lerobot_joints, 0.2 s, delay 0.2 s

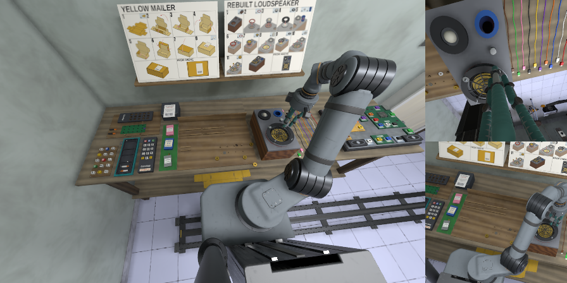R joints 69 -45 30 96 -17 63 -71, 466 -300 998, -1 0 -100, 50 -87 -1, 25. Torso joints 797. Base. Camera 9 162 1616, 52 -5 -85, -10 -100 0
{"j1.pos": 68.7, "j2.pos": -44.9, "j3.pos": 30.3, "j4.pos": 96.4, "j5.pos": -17.2, "j6.pos": 62.9, "j7.pos": -70.6, "grip.pos": 20, "t1.pos": 797.2, "forward.pos": 0.0, "left.pos": 0.0, "turn_left.pos": 0.0}

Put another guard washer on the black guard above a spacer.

{"j1.pos": 66.4, "j2.pos": -50.8, "j3.pos": 20.9, "j4.pos": 103.4, "j5.pos": -18.1, "j6.pos": 66.0, "j7.pos": -74.0, "grip.pos": 20, "t1.pos": 797.2, "forward.pos": 0.0, "left.pos": -0.2, "turn_left.pos": 0.0}
